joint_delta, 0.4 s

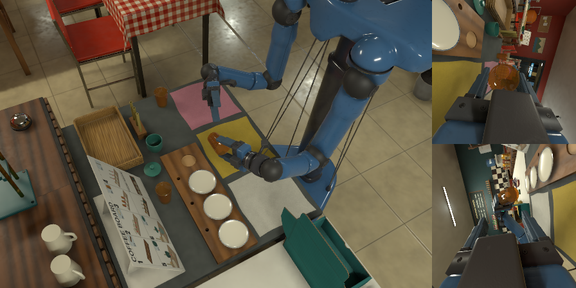R joints 12 -5 122 86 -83 27, 455 -70 1000, 34 94 0, 0 0 -100, 76. L joints 11 8 119 70 -92 31, 515 83 992, 34 -89 -29, 0 -31 95, 61. Torso joints 588. Base. Camera 949 785 2130, -30 -51 -81, -88 47 3

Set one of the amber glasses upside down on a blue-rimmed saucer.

L465400528600616480495 B500500500
